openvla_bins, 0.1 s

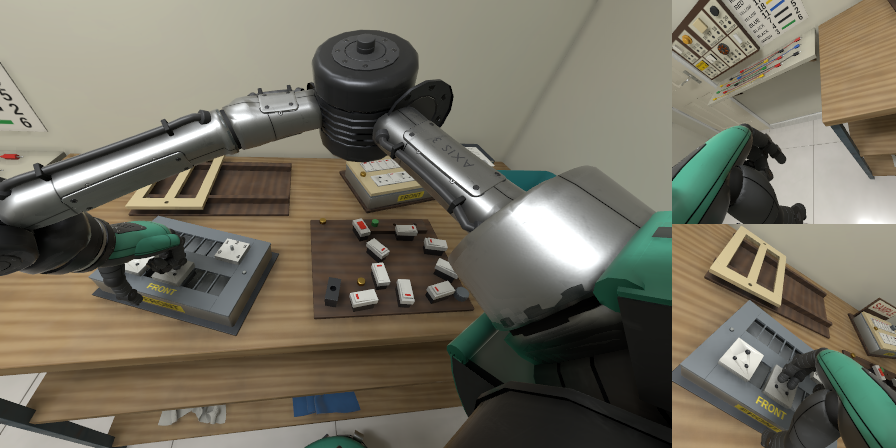R -282 84 405, -11 76 64, 23 -60 76, 57, tips 15 12 124, 24 83 126, 6 83 126, -10 40 66, -21 39 59. L -651 199 64, -8 72 69, 57 60 -56, 33, tips 15 -13 124, 15 -80 126, 6 -43 74, -10 -40 66, -21 -39 60. Base. Head -35 37. Camera 436, 8 -73 -68

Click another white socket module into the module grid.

131 122 125 128 126 125 155 128 128 128 128 128 128 128 128 128 128 128 128 128 128 128 128 128 128 128 128 128 90 128 128 128 128 128 128 128 128 128 128 128 128 128 128 128 128 128 128 128 128
